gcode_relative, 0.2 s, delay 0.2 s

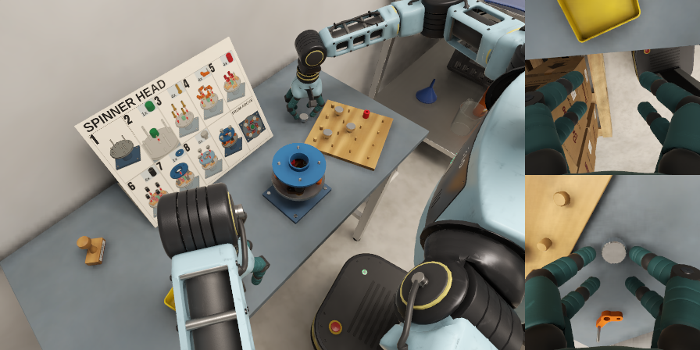R 521 -232 35, 6 -6 -100, 73 68 1, 32, tips 19 -24 131, 19 24 131, -19 22 131, -19 -22 131. L 328 333 231, -1 0 -100, -28 -96 0, 55, tips 19 34 131, 19 -37 131, -19 -37 131, -19 37 131. Base. Camera 184 406 739, 36 -44 -82, -82 -57 -5

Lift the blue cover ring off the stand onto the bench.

T1 G91 G1 X-29.5 Y-13.9 Z35.3 A1.1 B1.1 C0.0 S31.9
T2 G91 G1 X17.6 Y-46.1 Z-4.5 A-0.2 B0.1 C-5.7 S36.1
T2 M100 (thumb) 0.0 -2.7 -1.0
T2 M100 (index) 0.0 4.7 -0.9
T2 M100 (middle) 0.0 4.7 -0.9
T2 M100 (ring) 0.0 -4.7 -0.9
